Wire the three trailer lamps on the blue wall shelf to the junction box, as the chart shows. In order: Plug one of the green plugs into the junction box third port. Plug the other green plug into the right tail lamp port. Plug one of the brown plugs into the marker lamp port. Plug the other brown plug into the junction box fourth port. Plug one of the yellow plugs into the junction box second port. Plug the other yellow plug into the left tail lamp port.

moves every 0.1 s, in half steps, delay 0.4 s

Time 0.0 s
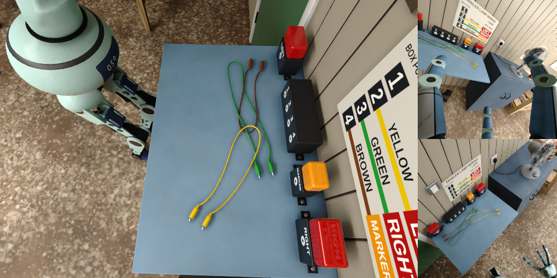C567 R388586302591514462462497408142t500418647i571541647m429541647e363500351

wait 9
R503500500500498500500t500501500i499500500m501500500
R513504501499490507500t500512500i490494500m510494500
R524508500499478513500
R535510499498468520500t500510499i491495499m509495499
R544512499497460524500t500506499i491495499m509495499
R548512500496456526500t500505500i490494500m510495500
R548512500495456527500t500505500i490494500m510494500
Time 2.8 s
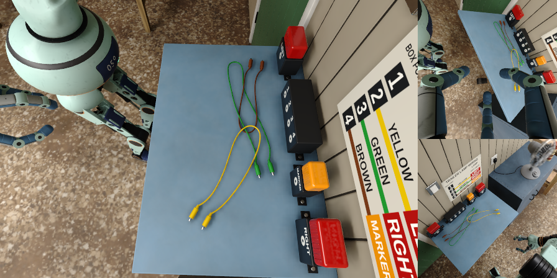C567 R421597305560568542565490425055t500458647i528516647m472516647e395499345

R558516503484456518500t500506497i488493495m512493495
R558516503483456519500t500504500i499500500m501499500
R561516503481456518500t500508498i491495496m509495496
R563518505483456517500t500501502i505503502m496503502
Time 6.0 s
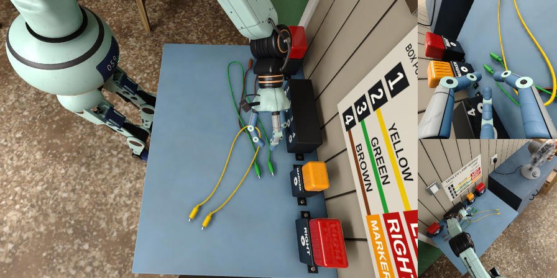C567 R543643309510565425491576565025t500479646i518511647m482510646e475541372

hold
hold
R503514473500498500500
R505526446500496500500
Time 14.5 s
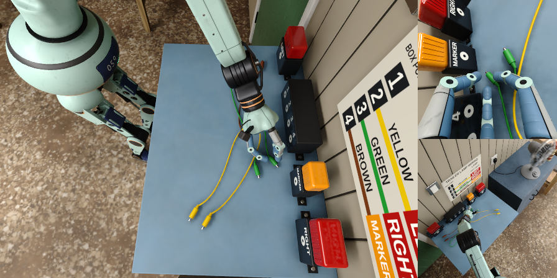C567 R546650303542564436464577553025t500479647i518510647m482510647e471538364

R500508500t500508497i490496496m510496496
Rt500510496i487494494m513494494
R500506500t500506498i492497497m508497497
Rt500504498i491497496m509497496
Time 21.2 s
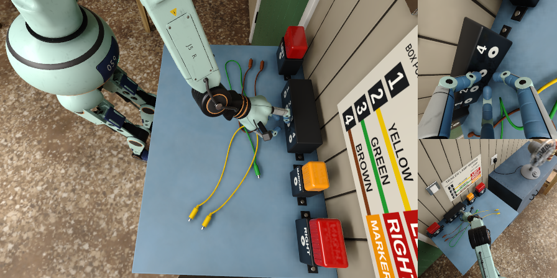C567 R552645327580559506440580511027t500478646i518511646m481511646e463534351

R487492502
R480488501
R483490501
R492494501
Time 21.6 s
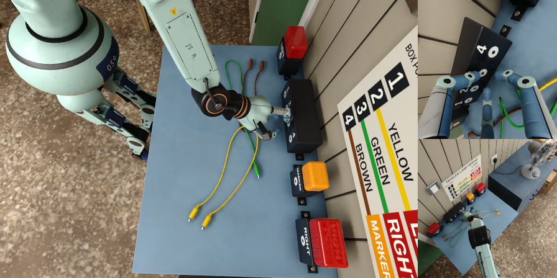C567 R552644327580559506440580511031t500476646i521512646m480512647e463534351

hold
hold
hold
R483494498t500502499i498499499m503499499
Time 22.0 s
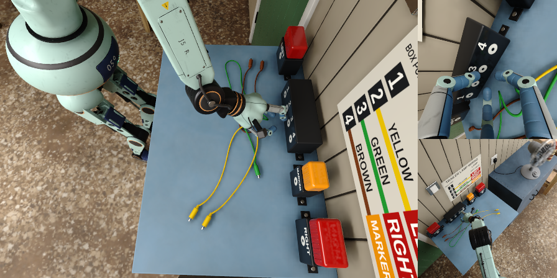C567 R548642327580559506440580511031t500476646i521512646m480512647e461531352

R460486497t500506498i492495497m509495497
R437478495t500502500i497498499m503498499
R423474496t500506498i492495497m508495496
R423474496t500500501i500500501m501500500
R436478497t500505498i494497497m507496497
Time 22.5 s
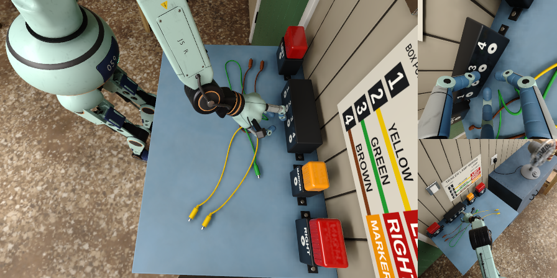C567 R547642327580559506440579511030t500477646i520512646m480511646e460530351

R464488498t500497502i505503503m494503503
hold
R500500500
hold
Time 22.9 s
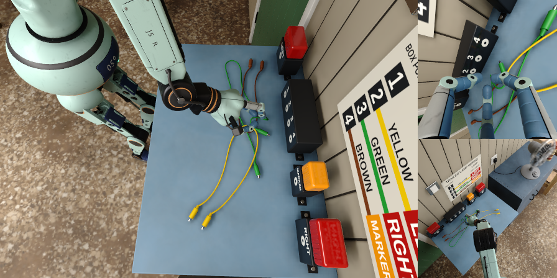C567 R532637326580559505441580511016t500482645i514508644m487507643e452522350

hold
B500498501
B499494502
B498490503
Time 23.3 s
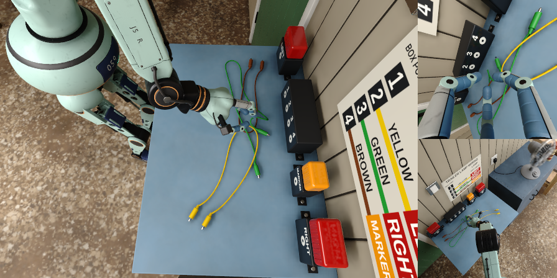C567 R527635326580559505440580511024t500480647i518510647m483510646e450519350

B498486504
B497482506
B496478507
B496475508
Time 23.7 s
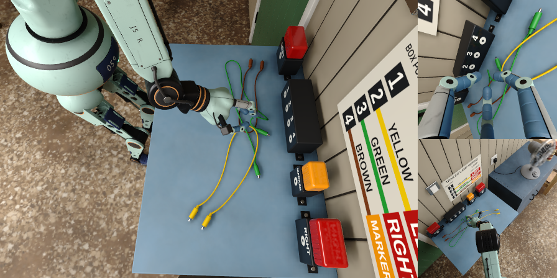C567 R527635325580559506440580511025t500479647i518510647m482510646e450519349

B496472508
B495469509
B495467510
B495466511
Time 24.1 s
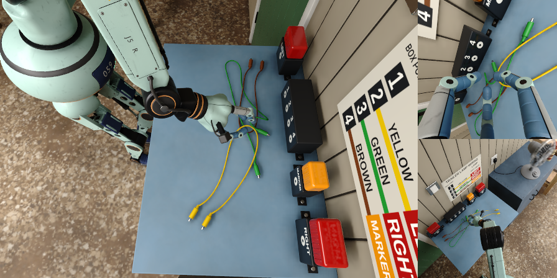C567 R525635320580559507440580510025t500479647i518510647m482510646e448519343

B494463512
B494463512
B494462512
B494462512
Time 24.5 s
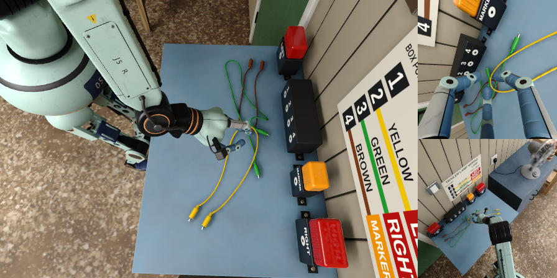C567 R523635311580559509440580508025t500479647i518510647m482510646e445519332

B494462512
B495463512
B495464511
B495467510
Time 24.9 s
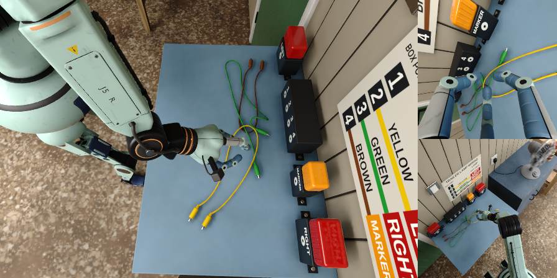C567 R520635300580559512440580506025t500479647i518510647m482510646e441519318

B495468510
B495471510
B495473509
B496476507
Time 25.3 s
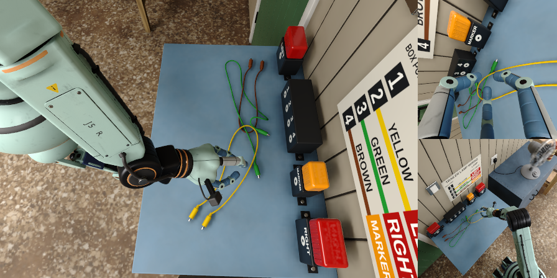C567 R518635289579559515440580504025t500479647i518510647m482510646e439519304

B497480506
B498485505
B498488504
B499492502
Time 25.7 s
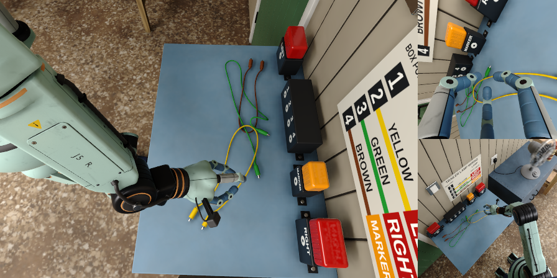C567 R516635280579559517439580502025t500479647i518510647m482510646e436519293

hold
hold
hold
hold
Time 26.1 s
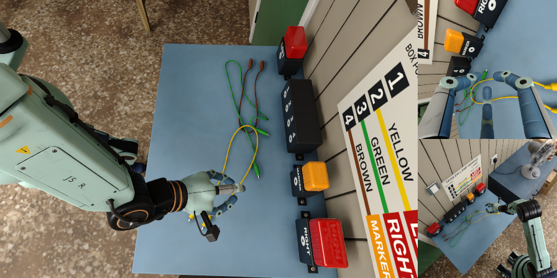C567 R516635275578559519439580501025t500479647i518510647m482510646e436519287

hold
R497488516502502510500
R498478536506506521500
R502478555505510528500
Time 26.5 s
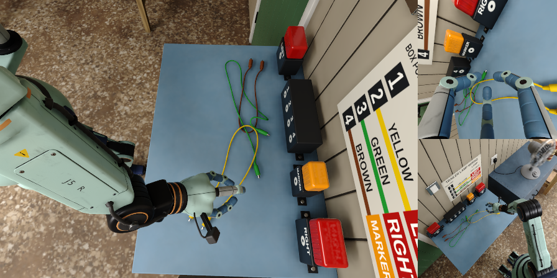C567 R516635275578559519439580501025t500479647i518510647m482510646e436519286

R507488565502512534500
R511494572499516534500
R517498574493520532500
R517502574487522523500
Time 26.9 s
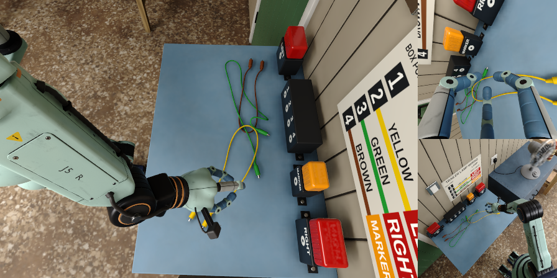C567 R515633278574565518434575504026t500479647i518510647m482510646e434515290

R517504568485522516500
R513504552489516509500
R507504528495510503500
R501506520495508503500
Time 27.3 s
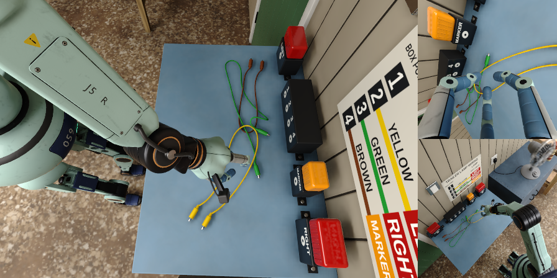C567 R517632293558581510419557512026t500479647i518510647m482510646e433509304

R504504520494506500500
R507502519496506499500
R507504522494508498500
R511508539490514494500
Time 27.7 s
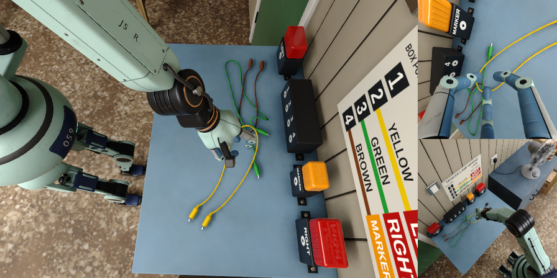C567 R519633304552585497416551518026t500479647i518510647m482510646e435509313

R516514560485520490500
R521518572483522483500
R524522575484524475500
R525526565488520471500
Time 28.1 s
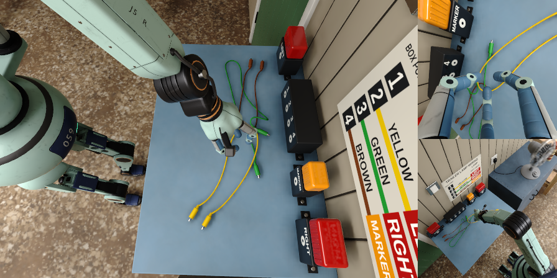C567 R520634308551586491417551521026t500479647i518510647m482510646e436510317

R525532557492516469500
R524534540497510476500
R520532523499506483500
R513520509501504490500
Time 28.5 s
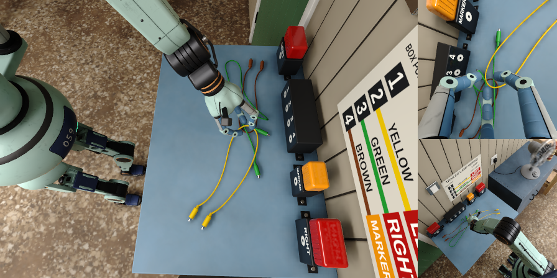C567 R525637322557577472427563527026t500479647i518510647m482510646e441516329

hold
R500500500
hold
R503502497
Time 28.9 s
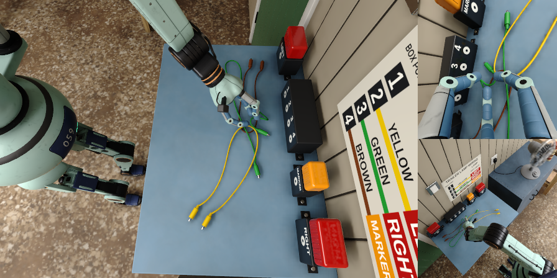C567 R530644330567565464442576530026t500479647i518510647m482510646e448527339

R519510485497500495500
R535520472495502490500
R536526471495502490500
R531524477495500493500
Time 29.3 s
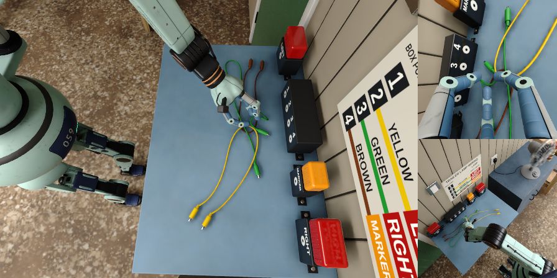C567 R530645331568564464444577531026t500479647i518510647m482510646e448528339

R520522486497500495500
R509520492
R504516496
R501512499t500501500i499500500m501500500
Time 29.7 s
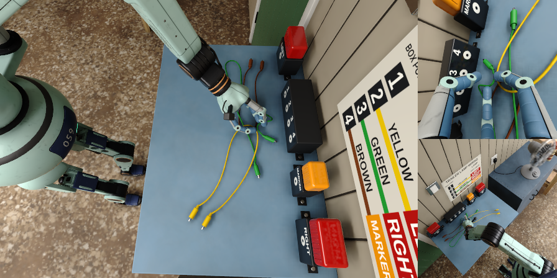C567 R536648326570560461448580529026t500479647i518510647m482510646e452534338

Rt500504498i495499498m505498498
R503508500500500500500t500504500i497501501m504500501
R503508500t500503499i496501499m504500499
R501508499t500502501i498502501m502501501
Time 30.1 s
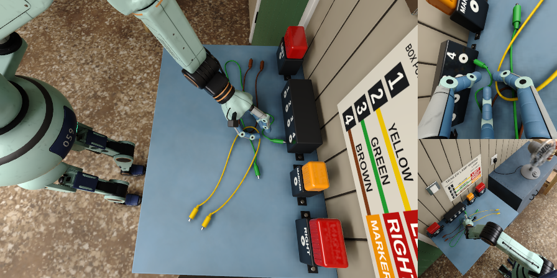C567 R539652324572558461450582528025t500479647i518509646m482510646e455539337

R501510499t500502499i496501499m504500499
R501510499t500502500i497502501m502501501
R503510500t500502499i496502499m504501499
R503512500t500506498i491500497m508499497
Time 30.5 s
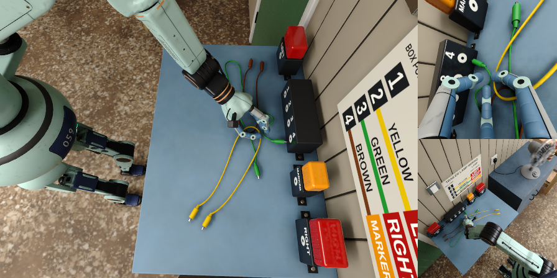C567 R539653324572557460450582528017t500483646i516506646m485507646e455539337

Rt500509496i487497494m513496494
R501510499t500509496i487498494m512497494
Ri489499495m510498495
hold
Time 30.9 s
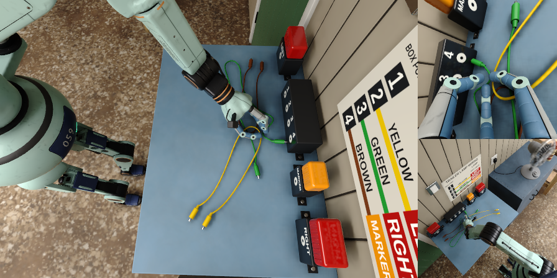C567 R539653324572557460450582528013t500485646i514503645m486504645e455540337

Rt500498503i501505504m498504504
Ri501505505m498504505
Rt500491502i510509504m490509504
R501506499t500490501i512512503m488511503
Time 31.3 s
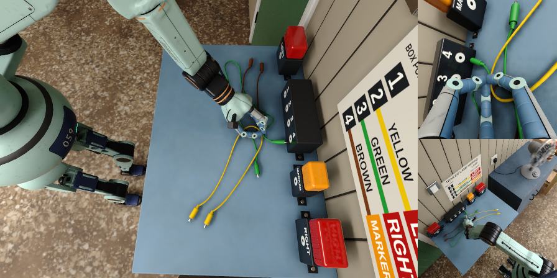C567 R539654324572557460450582528000t500491643i508500642m493501642e456540337

R501504499i513514503m487513502
R500498500i513515504m487513503
R497494500i512515504m488513503
R488486505i511513504m490511503
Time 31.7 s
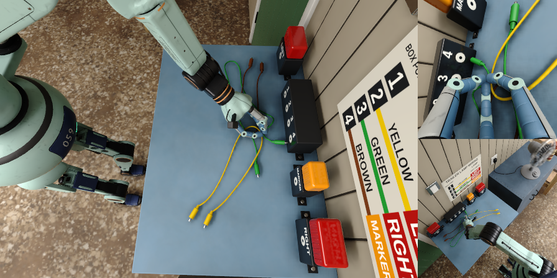C567 R539654324572557460450582528005t500487646i509501644m491502645e455540337

R477478514i510511503
R455472530
R439472545i501502501m504496500
R454482534i494494499m506493499
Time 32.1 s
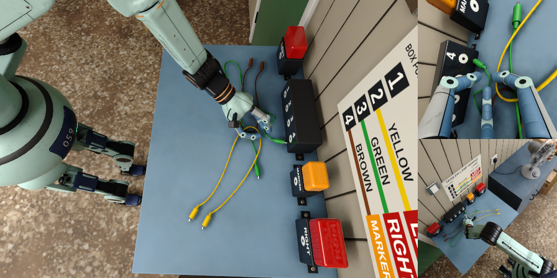C567 R540652324572557461450582528024t500479647i517509645m482510645e455539337

R481494513i493492499m506493499
Ri494493499
hold
R500498500
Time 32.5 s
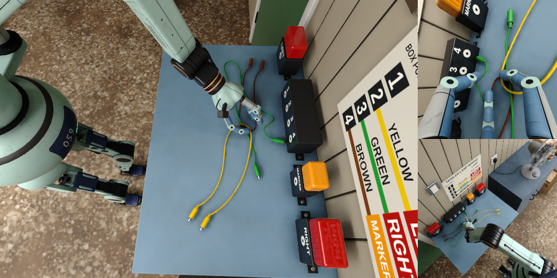C567 R531647330572557461450582528039t500479647i526519648m476517648e450532341

R501490496501494501500
R506480487503486503500
R518480473504478504500
R529488461505474507500
